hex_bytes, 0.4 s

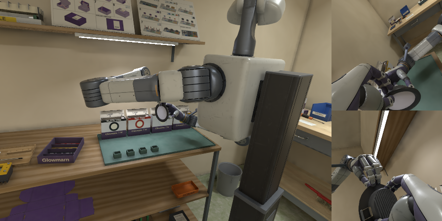R 16 355 1065, -71 1 -70, -56 -62 56, 64, tips 16 8 125, 24 87 125, 6 87 125, -10 43 56, -22 42 51. L 0 296 1051, 16 97 17, -68 23 -69, 9, tips 15 -34 124, 24 -59 125, 7 -58 125, -10 -40 66, -21 -39 60. Camera 564, 2 31 95, 100 -7 0

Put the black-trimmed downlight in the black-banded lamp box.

8008008008008008007BE8008008008008008008008008008008008008008008007F880180F800800800FFF8027C780180184A8027F4806803800800800800800800
